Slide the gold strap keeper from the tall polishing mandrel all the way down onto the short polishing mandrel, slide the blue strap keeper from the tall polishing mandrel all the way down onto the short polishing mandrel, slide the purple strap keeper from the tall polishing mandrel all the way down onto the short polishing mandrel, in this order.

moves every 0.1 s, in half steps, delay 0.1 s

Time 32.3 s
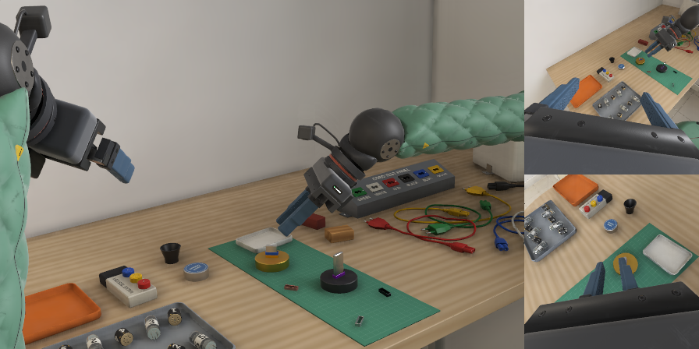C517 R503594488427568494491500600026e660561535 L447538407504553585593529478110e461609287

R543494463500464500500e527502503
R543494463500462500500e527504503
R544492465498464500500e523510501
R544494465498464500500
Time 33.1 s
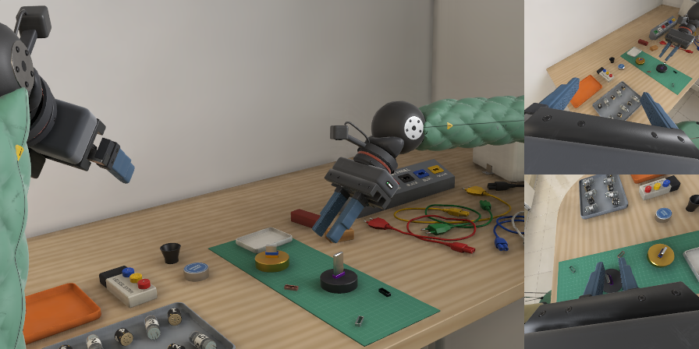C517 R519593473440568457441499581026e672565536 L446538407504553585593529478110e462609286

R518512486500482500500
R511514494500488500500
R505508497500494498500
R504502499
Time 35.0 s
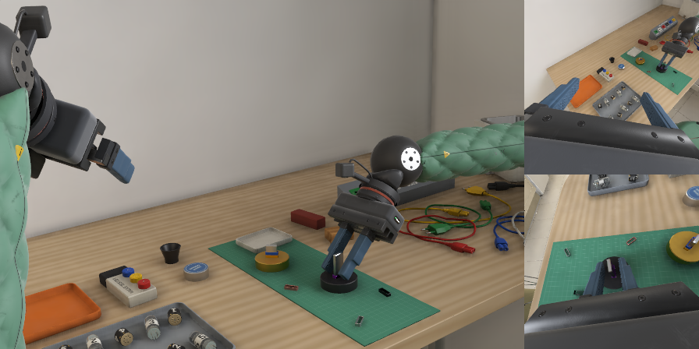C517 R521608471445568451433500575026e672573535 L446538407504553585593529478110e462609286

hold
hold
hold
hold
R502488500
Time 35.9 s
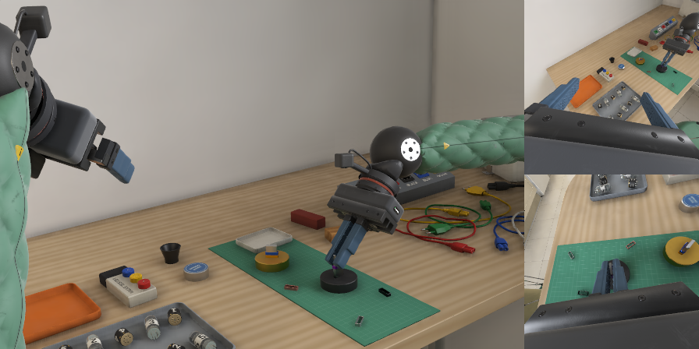C517 R521601471445568451433500575007e672571535 L446538407504553585593529478110e462609286

R497442505
R488452511500506500500
R481472518500520500500e488480500
R474492524500530500500e488480500
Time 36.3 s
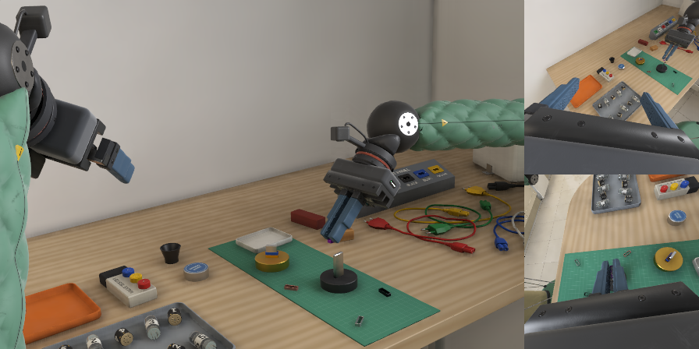C517 R519592473444568453436500577007e671567535 L446538407504553585593529478110e462609286

R465498530500536502500e484478501
R460504535500538500500 Le497508507
R459500537500538500500
R460498537500538502500
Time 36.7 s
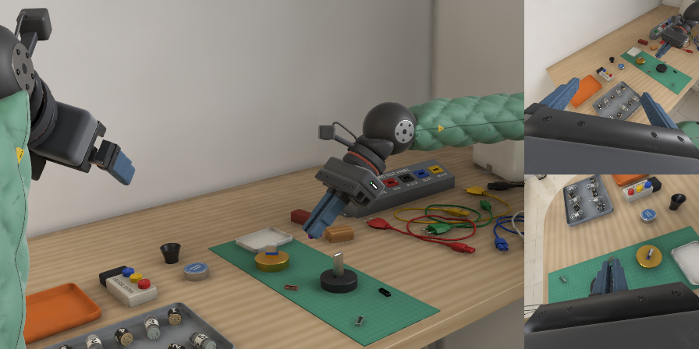C517 R510592480433568472461500592007e667560535 L446538407504553585593529478110e462608286

R464506536500538502500
R462504536500538500500
R462504536500536500500
R464504534500536500500
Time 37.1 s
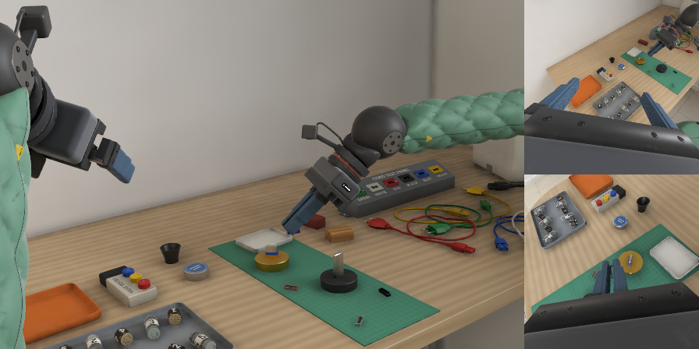C517 R503594487428568488484500599007e663559535 L447538407504553585593529478110e462609286

R471502530500538500500
R477506525500534502500
R482514522502526502500
R485522517502520500500e467512497
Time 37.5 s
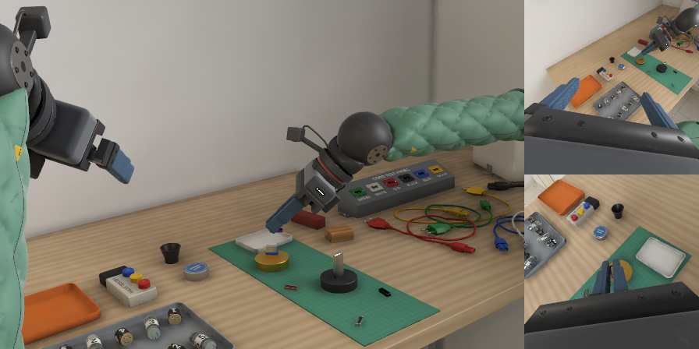C517 R496596494427568508511500599007e654560534 L446538407504553585593529478110e462609286

R494526509500516500500
R498520502500510500500
R502512500500504500500
hold
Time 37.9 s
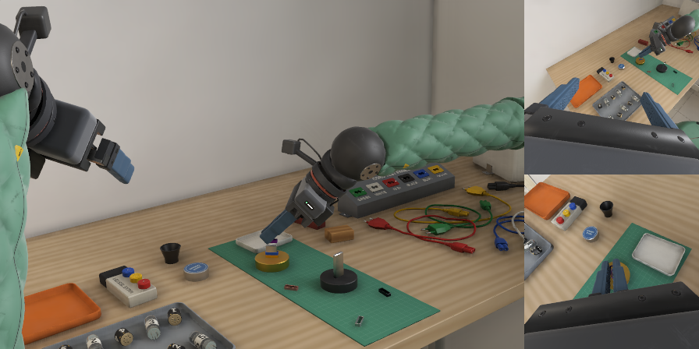C517 R494601495428568514519500598007e652562534 L446538407504553585593529478110e462609286

hold
hold
R504500499
R504504499
R504506499
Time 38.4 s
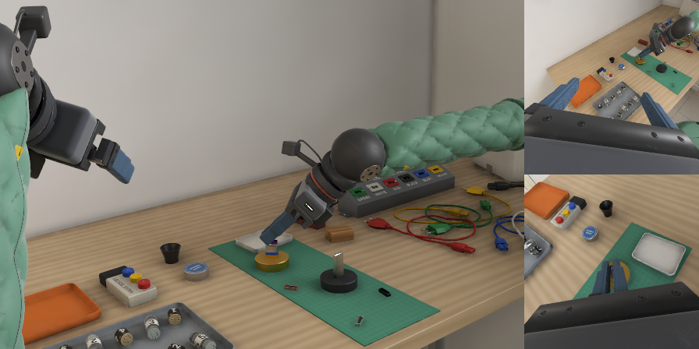C517 R494602495428568514519500598007e652562534 L446538407504553585593529478110e462608286

R502506500
R502510500
R502512500
R504510499
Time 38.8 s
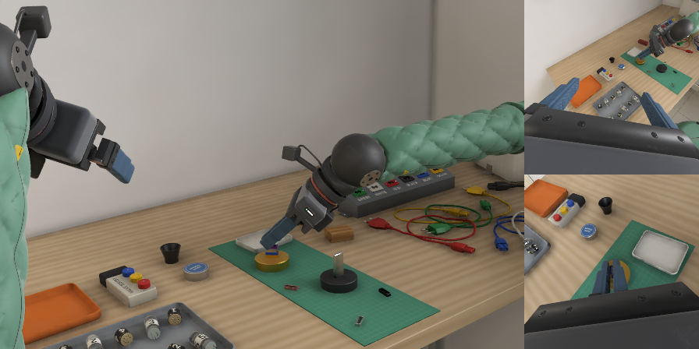C517 R494604495428568514519500598007e652564534 L446538407504553585593529478110e462608286

R504504499
hold
R502498500
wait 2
R502498500500500500519
hold
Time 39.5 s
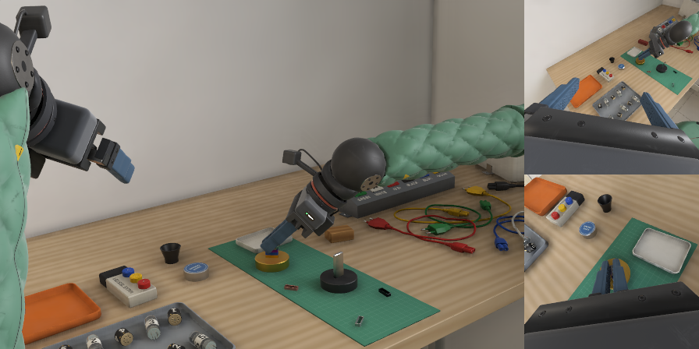C517 R494605495428568514519500598007e652565534 L446538407504553585593529478110e462608286

hold
hold
hold
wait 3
R504484499
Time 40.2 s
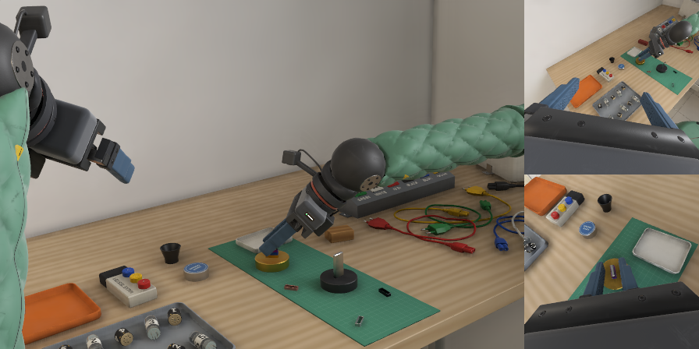C517 R494605495428568514519500598026e652565534 L446538407504553585593529478110e462608286

R504468499e496484501
R508446498e496472501
R514432497e504470501
R530422496e515464501
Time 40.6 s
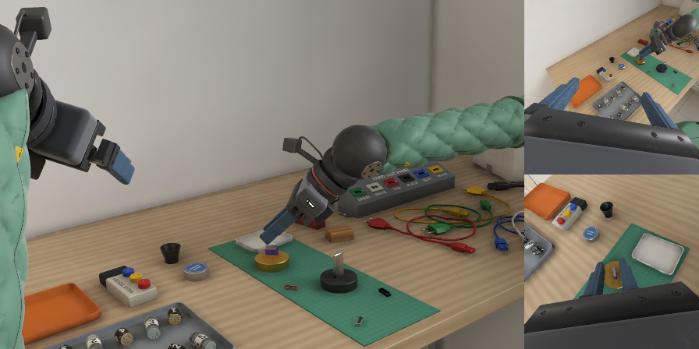C517 R495598495428568514519500598026e652561534 L446538407504553585593529478110e461609286

R544426493
R545434493
R540440494
R532456496
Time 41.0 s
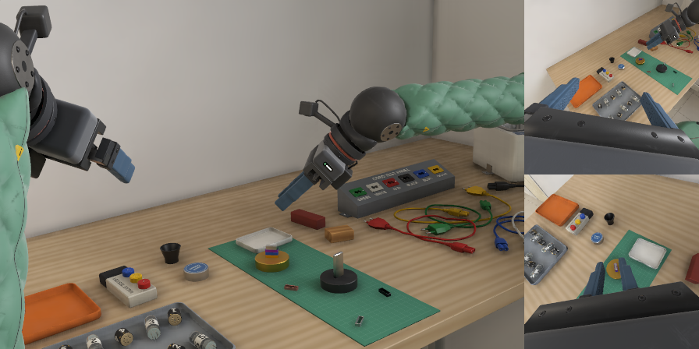C517 R503583493428568514519500598026e658554535 L447538407504553585593529478110e461609286

R524466495
R514482497
R508492498
hold
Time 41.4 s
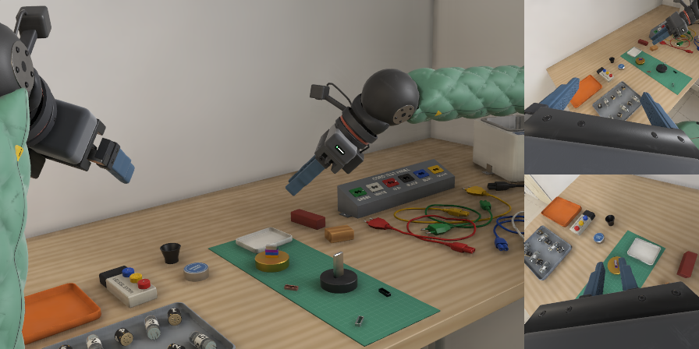C517 R507578493428568514519500598026e662551535 L446538407504553585593529478110e461609286

hold
hold
hold
hold
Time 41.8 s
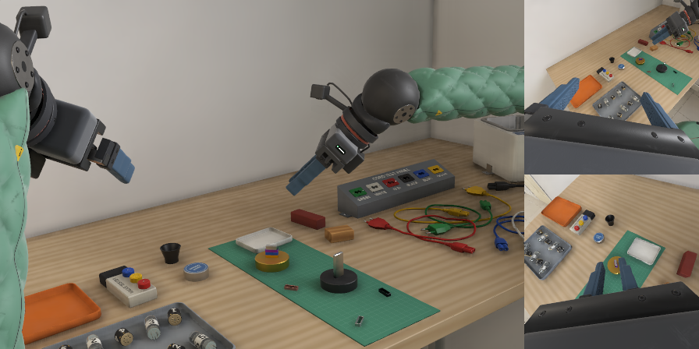C517 R507578493428568514519500598026e662551535 L447538407504553585593529478110e461609287

hold
hold
hold
hold
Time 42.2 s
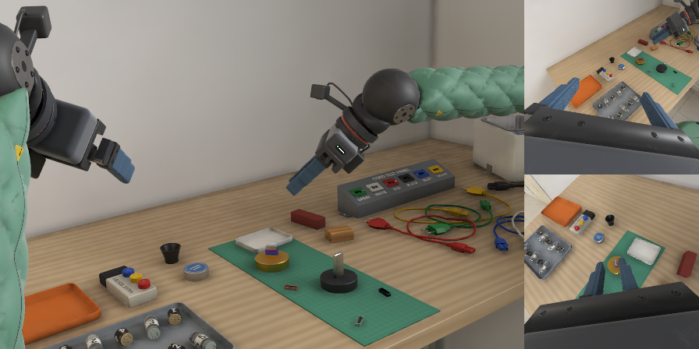C517 R507578493428568514519500598026e662551535 L447538407504553585593529478110e461609287

done
